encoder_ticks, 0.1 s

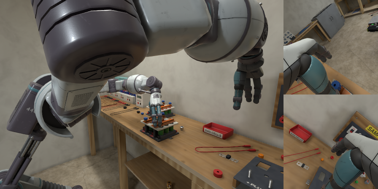R joints 59 118 -21 103 115 -54 2, 583 -636 312, 0 0 -100, 100 0 0, 119, tips 21 -14 152, 30 130 154, 6 130 155. L joints 120 19 -83 104 120 -61 -46, 528 -214 126, -9 -15 -98, 55 82 -18, 111, tips 21 8 153, 34 -124 155, 9 -124 155. Torso joints 345. Base. Camera -54 -834 464, 60 77 -20, 78 -62 -3
2715,3395,1810,3218,3358,1431,2072,119,21,-14,152,30,130,154,6,130,155,3411,2267,1101,3229,3418,1359,1519,111,21,8,153,34,-124,155,9,-124,155,345,0,0,2048

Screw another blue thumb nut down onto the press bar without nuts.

2714,3394,1810,3217,3358,1431,2071,119,21,-14,152,30,130,154,6,130,155,3407,2251,1102,3219,3418,1358,1520,111,21,8,153,34,-124,155,9,-124,155,345,0,0,2048
